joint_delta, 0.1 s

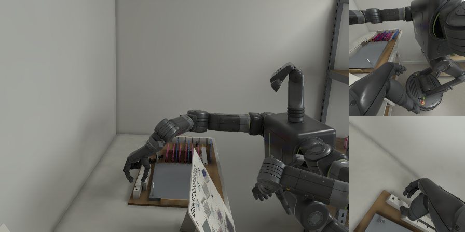R joints 99 8 -84 66 54 -83 70, 657 -10 76, 1 0 -100, 98 -20 1, 29, tips 15 25 124, 24 69 125, 6 69 125, -10 40 66, -21 39 60. L joints 66 92 -52 130 140 -83 -33, 210 260 96, -49 -8 -87, -15 99 0, 96, tips 15 12 123, 21 -106 124, 4 -106 125, -13 -107 122, -28 -104 102. Torso joints 209. Base. Camera 740 1249 659, -17 -95 -25, -99 16 4

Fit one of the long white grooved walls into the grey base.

R488507496515491504511501t500500500i500499500m500500500r499500500l500500500 L500499500500500500501500 B500500500
